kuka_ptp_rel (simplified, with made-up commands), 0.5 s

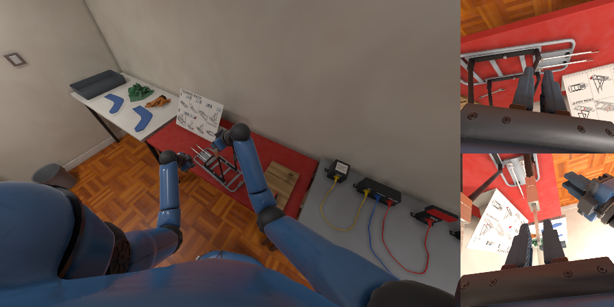R joints -31 31 94 17 -88 -21, 586 167 340, 35 55 -76, -84 54 0, 20. L joints 19 8 100 17 -83 -65, 566 317 162, 48 -14 -86, 67 69 26, 15. Torso joints 741. Base. Camera 105 13 901, 61 10 -78, 17 -99 0

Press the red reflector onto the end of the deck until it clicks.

R: PTP_REL {A1 1.90, A2 -3.29, A3 6.61, A4 0.75, A5 -3.92, A6 0.65}
